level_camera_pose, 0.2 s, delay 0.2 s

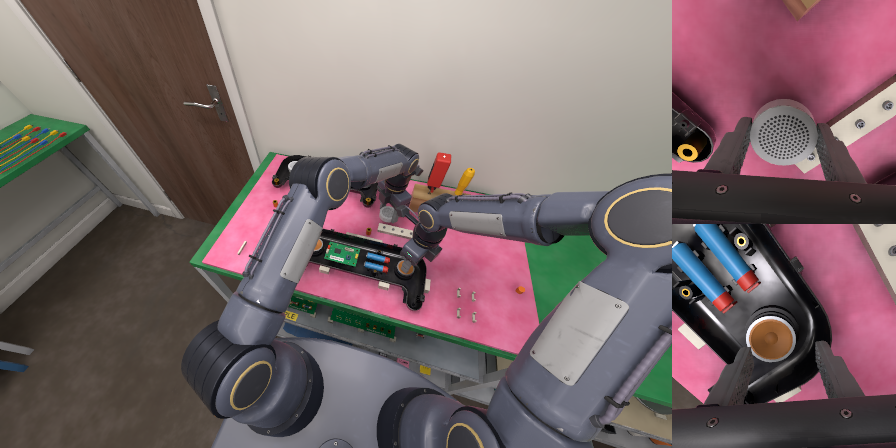R 219 644 355, -1 100 2, 75 0 66, 56. L 179 667 556, 0 100 0, 48 0 -88, 57. Base. Camera 716, 0 80 61, 100 0 0
R555661339499600502575500566056 L545667389500600500548500412057 B500500500

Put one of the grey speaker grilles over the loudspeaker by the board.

R577660342494599512589500545069 L525661379500600500548500412047
